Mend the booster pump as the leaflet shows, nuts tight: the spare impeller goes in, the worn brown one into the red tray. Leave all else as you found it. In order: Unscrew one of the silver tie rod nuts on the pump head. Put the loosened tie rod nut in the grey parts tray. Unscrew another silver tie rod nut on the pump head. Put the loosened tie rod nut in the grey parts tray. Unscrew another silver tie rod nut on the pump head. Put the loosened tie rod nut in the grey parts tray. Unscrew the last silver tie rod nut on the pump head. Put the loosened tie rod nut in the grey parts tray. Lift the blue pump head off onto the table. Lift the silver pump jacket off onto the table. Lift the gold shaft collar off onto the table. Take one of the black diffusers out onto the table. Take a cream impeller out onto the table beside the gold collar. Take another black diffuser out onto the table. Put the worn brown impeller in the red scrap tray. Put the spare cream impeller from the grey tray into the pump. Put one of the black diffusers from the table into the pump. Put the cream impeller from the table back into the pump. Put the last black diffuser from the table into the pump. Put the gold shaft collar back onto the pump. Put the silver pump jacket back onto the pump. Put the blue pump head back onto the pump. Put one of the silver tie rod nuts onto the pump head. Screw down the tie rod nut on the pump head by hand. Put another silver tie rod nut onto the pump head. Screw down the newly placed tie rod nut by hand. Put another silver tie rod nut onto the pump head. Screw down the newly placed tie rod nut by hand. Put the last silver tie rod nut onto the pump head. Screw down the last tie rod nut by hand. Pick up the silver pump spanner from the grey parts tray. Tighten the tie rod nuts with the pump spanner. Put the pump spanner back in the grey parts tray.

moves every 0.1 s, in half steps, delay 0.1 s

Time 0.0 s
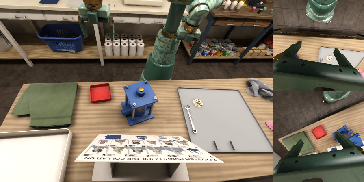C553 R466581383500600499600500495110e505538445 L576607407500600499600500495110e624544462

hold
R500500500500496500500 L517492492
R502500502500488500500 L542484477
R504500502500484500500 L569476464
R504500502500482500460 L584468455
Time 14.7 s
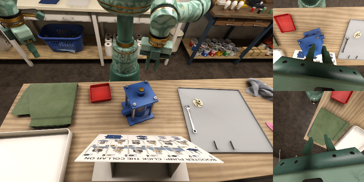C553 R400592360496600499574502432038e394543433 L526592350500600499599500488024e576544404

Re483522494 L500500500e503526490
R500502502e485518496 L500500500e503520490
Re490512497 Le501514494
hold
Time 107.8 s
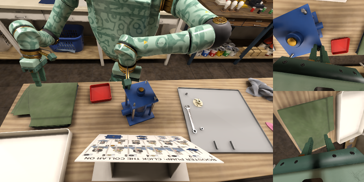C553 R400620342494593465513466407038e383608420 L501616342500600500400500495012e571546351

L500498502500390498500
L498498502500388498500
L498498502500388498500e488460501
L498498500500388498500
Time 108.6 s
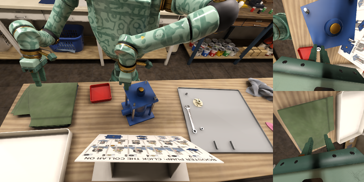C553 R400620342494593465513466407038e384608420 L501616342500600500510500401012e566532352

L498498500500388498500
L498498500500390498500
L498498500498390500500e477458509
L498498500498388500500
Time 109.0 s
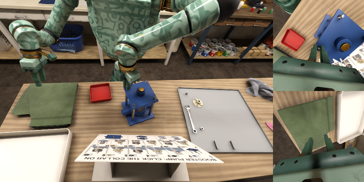C553 R400620342494593465513466407038e384608420 L501616343500600500579500439012e562525353

L498498500500388498500e485476506
L498498500500390498500e492488503
L498498500498390500500e496498500
L498498500498390500500e500500500
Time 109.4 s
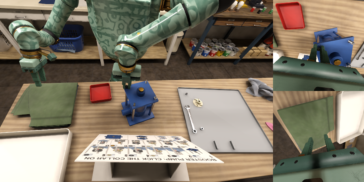C553 R400620342494593465513466407038e383608420 L501616343500600500597500526012e560521354

L500498500498388500500
L500498500500396498500e483480506
L500498500500434498500
hold
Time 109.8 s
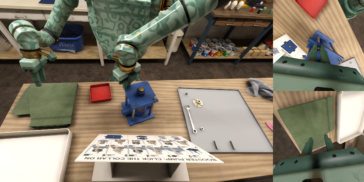C553 R399620342494593465513466407038e383608420 L501616343500600500566500575012e558519355

L500498500500496500500
hold
L500498500500500500515
L500498500500500500509
hold
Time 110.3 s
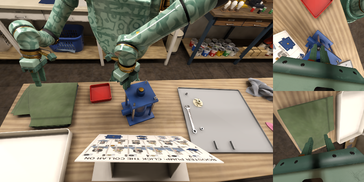C553 R399620342494593465513466407038e383608420 L501616343500600500565500576027e558518355

hold
L500500502500508500500
L500500502500546500500
L500500500500586500500
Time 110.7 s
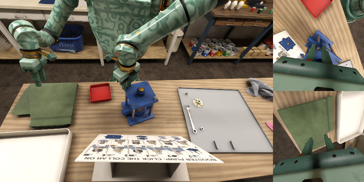C553 R399620342494593465513466407038e383608420 L501616343500600500569499572021e559520354

L502500500500606500500
L502500500500610502500
L500500502500610502500
L500500502500610500500
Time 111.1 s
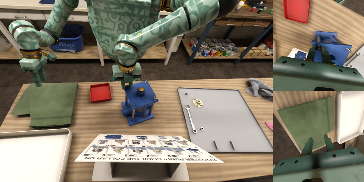C553 R399620342494593465513466407038e383608420 L501616342500600500600500504021e564527353

L500498500500610500500
L500500500500610500500
L500500500502610500500
L500500502502610500500
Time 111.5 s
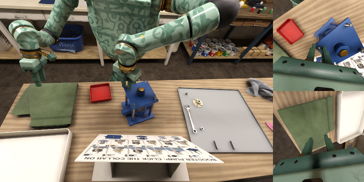C553 R399620342494593465513466407038e383608420 L501616342500600500572500431021e567534352

L500500502500610500500
L500500502500610502500
L500500500500610502500
L500500500500610500500
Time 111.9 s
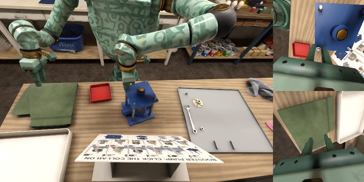C553 R399620342494593465513466407038e383608420 L501616342500600500501500400021e570541351

L500500500500610500500
L500498500500610500500
L500498500500610502500
L500500502500610502500
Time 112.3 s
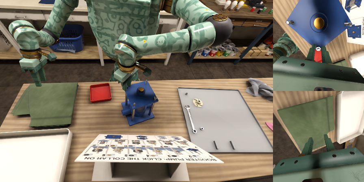C553 R399620342494593465513466407038e383608420 L501616342500600500428500430021e571547351

L500500502500610500500
L500500500500610500500
L500500500500610500500
L500500500500610502500
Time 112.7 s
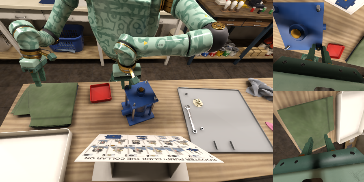C553 R399620342494593465513466407038e383608420 L501616342500600500400500503021e572554352

L500500502500610502500
L500500502500610500500
L500500500500610500500
L500500500500602502500
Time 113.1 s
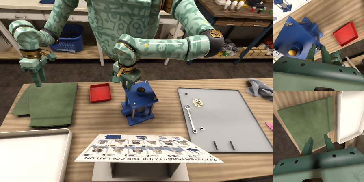C553 R400620342494593465513466407038e383608420 L501616342501600500433500575021e572559352

L502500500500566500500
L500500502500526500500
hold
L500498502500498500479
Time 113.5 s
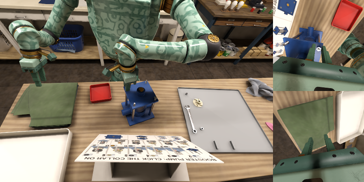C553 R400620342494593465513466407038e383608420 L501616342500600500467500595021e572562353

hold
hold
hold
L500498500500492500500
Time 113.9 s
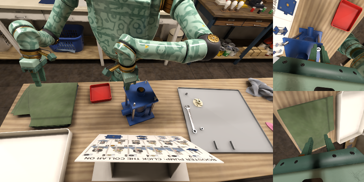C553 R399620342494593465513466407038e383608420 L501616342500600500467500594012e572562353

L500498500500456500500
L500498500500416500500
L500498500500394498500
L500498502500390498500
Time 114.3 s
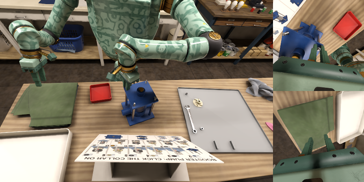C553 R400620342494593465513466407038e383608420 L501616342500600500424500566012e572558352

L500498502500390498500
L500498502500390498500
L500498502500390498500
L500498502500392498500
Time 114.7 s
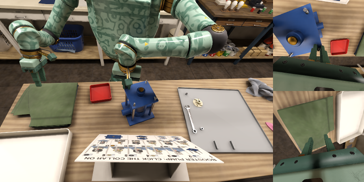C553 R400620342494593465513466407038e383608420 L501616342500600500400500491012e572552352

L500498502500390498500
L498498502500390498500
L498498502500390498500
L498498502500390498500
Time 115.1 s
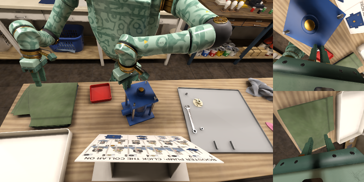C553 R400620342494593465513466407038e383608420 L501616342500600500437500422012e571545351

L498498502500390498500
L498498502500390498500
L498498500500390498500
L498498500500392498500
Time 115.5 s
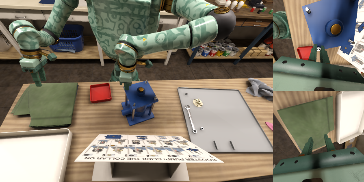C553 R400620342494593465513466407038e383608420 L501616342500600500513500401012e569539351

L498498500500392500500
L498498500500390500500
L498498500500390498500
L498498500500390498500
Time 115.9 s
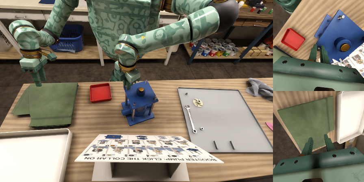C553 R400620342494593465513466407038e383608420 L501616343500600501580500440012e567532352

L498498500498390498500
L498498500498390498500
L500498498498390500500
L500498500498390500500
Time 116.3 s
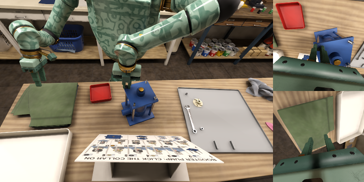C553 R400620342494593465513466407038e383608420 L501616343500600501599500517012e563525353

L500498500498390498500
L500498500500396498500
L500498500500434498500
L500498500500476498500
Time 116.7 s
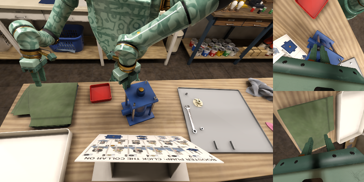C553 R399620342494593465513466407038e383608420 L501616343500600500566500575012e558519355

hold
hold
L500498500500500500515
L500498500500500500509
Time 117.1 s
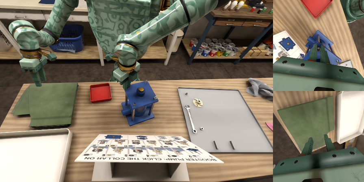C553 R399620342494593465513466407038e383608420 L501616343500600500565500576021e558519355

hold
hold
L502498502500508500500
L502498502500544500500
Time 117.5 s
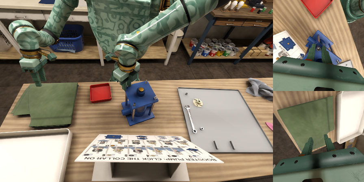C553 R399620342494593465513466407038e383608420 L501616343500600500566500575021e559519355

L500500502500586500500
L500500500500606500500
L500500500500610500500
L500500500500610500500
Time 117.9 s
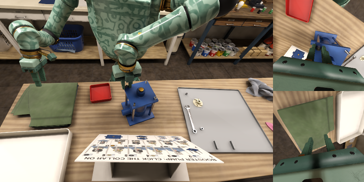C553 R399620342494593465513466407038e383608420 L501616342500600500599500515021e563526353

L500500500500610500500
L500500500502610500500
L500500500502610500500
L500500500500610502500
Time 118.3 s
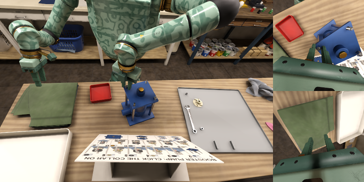C553 R399620342494593465513466407038e383608420 L501616342501600500579500439021e567533352

L500500502500610502500
L502500502500610500500
L500500500500610500500
L500500500500610500500
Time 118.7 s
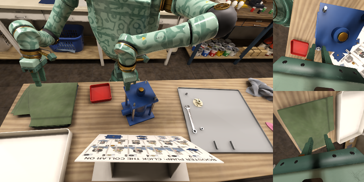C553 R399620342494593465513466407038e383608420 L501616342500600500511500401021e569540351

L500500500500610500500
L500500502500610500500
L500500502500610502500
L500500502500610502500
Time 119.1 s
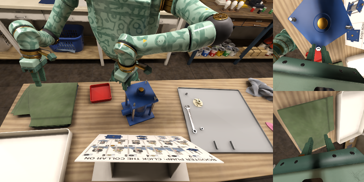C553 R399620342494593465513466407038e383608420 L501616342500600500429500430021e571546351

L500500500500610500500
L500498500500610500500
L500498500500610500500
L500500502500610500500
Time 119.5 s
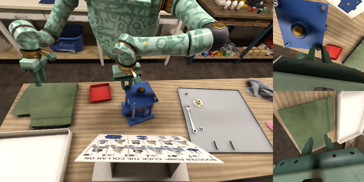C553 R399620342494593465513466407038e383608420 L501616342500600500400500493021e572552351

L500500502500610502500
L500500500502610502500
L500500500500610500500
L500500500500610500500
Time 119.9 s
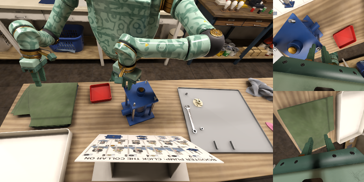C553 R400620342494593465513466407038e383608420 L501616342500600500426500567021e572558352

L500500502500602500500
L500500502500566500500
hold
hold
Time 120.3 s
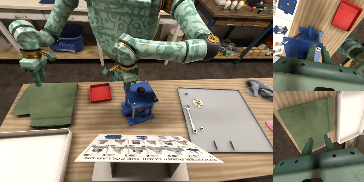C553 R400620342494593465513466407038e383608420 L501616342501600500467500594021e572562353

L500498500500500500479
hold
hold
hold
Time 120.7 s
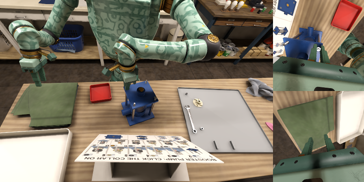C553 R399620342494593465513466407038e383608420 L501616342501600500467500594012e572562353

L500500500500492500500
L500500500500454500500
L500500500500414500500
L500500500500394500500
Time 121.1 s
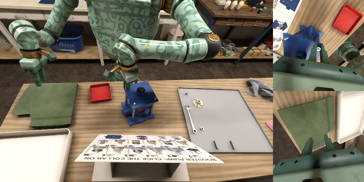C553 R400620342494593465513466407038e383608420 L501616342500600500439500579012e572559352

L500500502500390500500
L500500502500390498500
L500500502500392498500
L500500502500390498500
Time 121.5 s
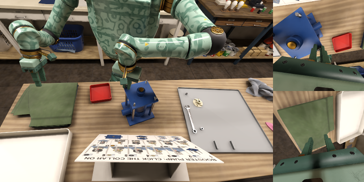C553 R400620342494593465513466407038e383608420 L501616342500600500400500501012e572553352

L500500502500390498500
L500500502500390498500
L498500502500390498500
L498500502500390498500
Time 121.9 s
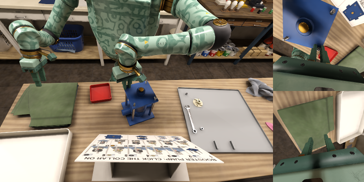C553 R400620342494593465513466407038e383608420 L501616342500600500423500436012e572547351

L498500502500392498500
L498500502500390498500
L498500502500390498500
L498500502500390498500
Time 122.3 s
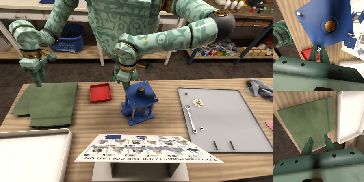C553 R400620342494593465513466407038e383608420 L501616342500600500493500400012e570541351

L498498500500390498500
L498498500500390498500
L498498500500390500500
L498498500500390500500
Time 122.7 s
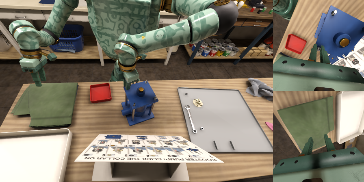C553 R400620342494593465513466407038e383608420 L501616343500600500567500426012e568534352

L498498500498390498500
L498498500498390498500
L498498500498392500500
L500498500498390500500
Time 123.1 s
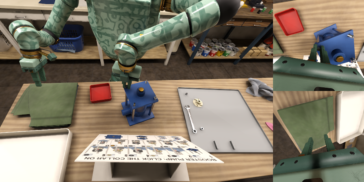C553 R400620342494593465513466407038e383608420 L501616343500600500600500497012e564527353

L500498500500390500500
L500498500500390498500
L500498500500398498500
L500498500498434498500
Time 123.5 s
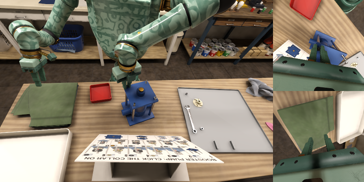C553 R399620342494593465513466407038e383608420 L501616343500600501573500568012e559520354

hold
L500498500500496500500
hold
hold
